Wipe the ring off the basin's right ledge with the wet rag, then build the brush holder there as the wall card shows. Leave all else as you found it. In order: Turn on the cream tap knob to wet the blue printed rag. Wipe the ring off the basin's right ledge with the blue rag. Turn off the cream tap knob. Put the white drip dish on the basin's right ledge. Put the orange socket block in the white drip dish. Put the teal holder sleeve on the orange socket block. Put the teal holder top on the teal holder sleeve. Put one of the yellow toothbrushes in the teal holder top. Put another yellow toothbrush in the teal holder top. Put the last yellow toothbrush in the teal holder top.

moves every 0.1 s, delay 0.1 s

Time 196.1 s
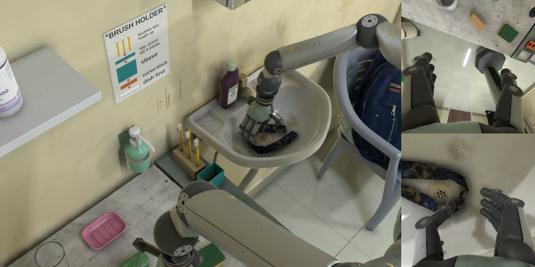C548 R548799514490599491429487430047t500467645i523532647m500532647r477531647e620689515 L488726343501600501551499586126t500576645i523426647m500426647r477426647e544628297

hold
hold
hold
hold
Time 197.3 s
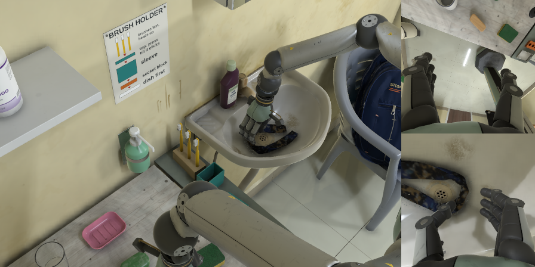C548 R548799514490599491429487430047t500467645i523532647m500532647r477531647e620689515 L488726343501600501551499586126t500576645i523426647m500426647r477426647e544628297

hold
R502503500i500499500m500499500r500499500
R503509500t500501500
R504516501t500505499i500497499m500497499r500497499
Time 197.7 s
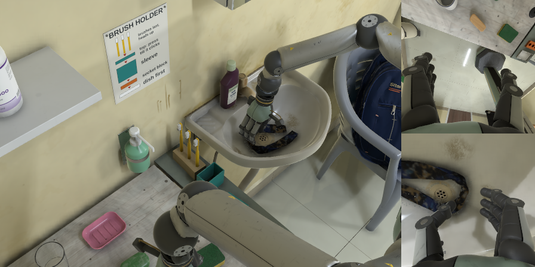C548 R548799515490599491429487430047t500467645i523531647m500532647r477531647e620689515 L488726343501600501551499586126t500576645i523426647m500426647r477426647e544628297

R505520501t500501500i500499500m500499500r500499500
R505518501t500504500i500497500m500497500r500497500
R503512501t500500501i500500501m500499500r500500501
R502505500
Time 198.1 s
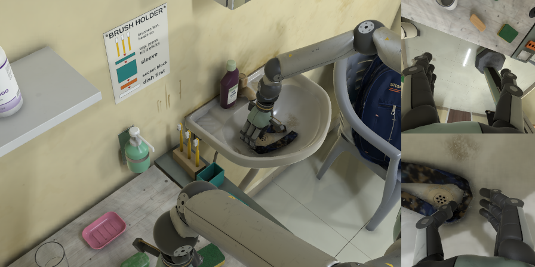C548 R549807515491599491429487430043t500469644i523530646m500530646r477529647e619694514 L488726343501600501551499586126t500576645i523426647m500426647r477426647e544628297

Rt500499500r500501500
hold
hold
hold
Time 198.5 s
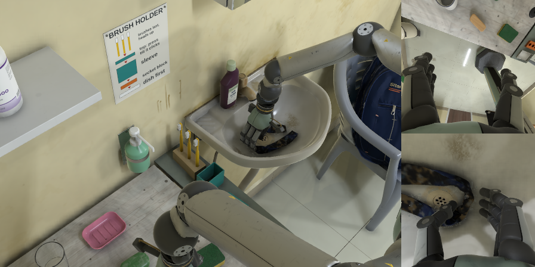C548 R549808515490599491429487430042t500469645i523530647m500529646r477529647e619695514 L488726343501600501551499586126t500576645i523426647m500426647r477426647e544628297

hold
hold
hold
R501502500
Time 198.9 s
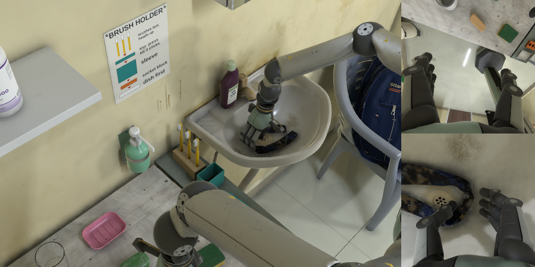C548 R549808515490599491429487430042t500469645i523530647m500529646r477529647e619695514 L488726343501600501551499586126t500576645i523426647m500426647r477426647e544628297

R501504500500499500500
R502505499
R502505499
R501505500
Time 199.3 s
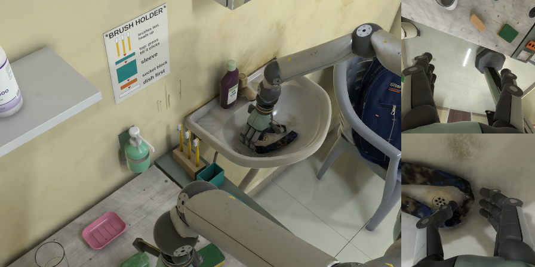C548 R549810515491599491430487430042t500469645i523530647m500529646r477529647e618696514 L488726343501600501551499586126t500576645i523426647m500426647r477426647e544628297

R501505500
R501505500
R502505500
R502505500
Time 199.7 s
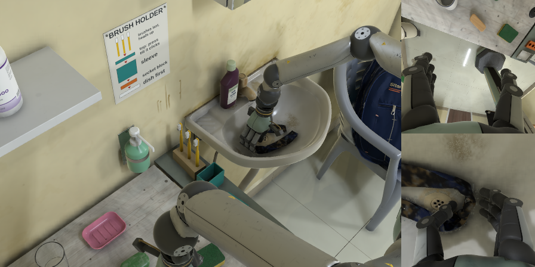C548 R549813515491599491430487430042t500469645i523530647m500529646r477529647e618698513 L488726343501600501551499586126t500576645i523426647m500426647r477426647e544628297

R501505500
R501505500
R501504500
R501499500
